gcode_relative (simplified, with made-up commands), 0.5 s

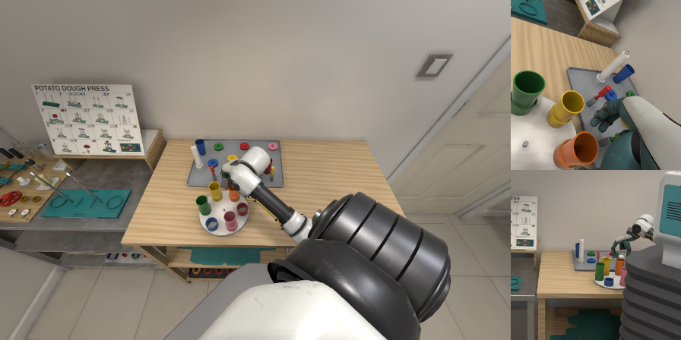R 422 -302 106, 0 0 -100, 100 2 0, 57, tips 15 11 124, 24 82 125, 6 82 125, -10 40 59, -22 40 53. Base. Head -44 50. Camera 45 -57 710, 46 -45 -76, -70 -72 0

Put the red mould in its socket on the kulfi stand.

G91 G1 X2.0 Y-92.7 Z21.2 A-0.2 B0.0 C13.2 S56.4
M100 (ring) 0.1 -0.8 4.5
M100 (little) 1.4 -1.0 4.6
